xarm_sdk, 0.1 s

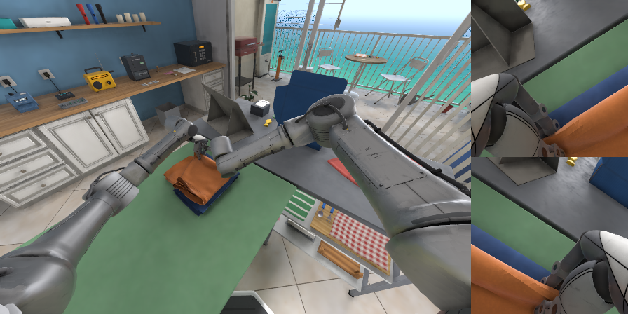R 651 23 54, -6 17 -98, 77 -62 -16, 4, tips 16 34 135, 25 53 135, 8 55 137, -11 50 130. L 768 172 54, -18 3 -98, -78 61 16, 4, tips 16 -34 135, 26 -53 136, 9 -54 137, -11 -53 132. Base. Camera 138 0 637, 73 -1 -69, -2 -100 0
right.set_servo_cartesian([651.2, 23.4, 54.3, -170.8, -5.3, 50.5])
right.set_gripper_position(29)
right.move_thumb(15.8, 34.4, 135.0)
right.move_index(25.2, 53.0, 135.4)
right.move_middle(8.2, 55.4, 137.5)
right.move_ring(-11.4, 49.9, 129.8)
left.set_servo_cartesian([767.6, 171.8, 54.5, 171.0, -4.9, -127.5])
left.set_gripper_position(33)
left.move_thumb(15.7, -33.6, 135.1)
left.move_index(25.7, -53.5, 135.5)
left.move_middle(9.2, -54.1, 136.7)
left.move_ring(-11.4, -53.2, 132.0)
base.move(0.0, 0.0, 0.0)

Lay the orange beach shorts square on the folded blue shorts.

right.set_servo_cartesian([654.0, 16.3, 48.1, -170.5, -5.1, 50.4])
right.set_gripper_position(0)
right.move_thumb(21.8, 76.2, 115.7)
right.move_index(18.6, 30.4, 123.5)
right.move_middle(5.2, 39.4, 128.4)
right.move_ring(-10.9, 47.3, 128.5)
left.set_servo_cartesian([769.7, 164.1, 46.0, 170.4, -4.8, -127.5])
left.set_gripper_position(0)
left.move_thumb(21.7, -76.6, 115.0)
left.move_index(19.0, -32.5, 125.0)
left.move_middle(4.9, -40.7, 129.0)
left.move_ring(-11.3, -51.0, 131.1)
base.move(0.0, 0.1, 0.0)
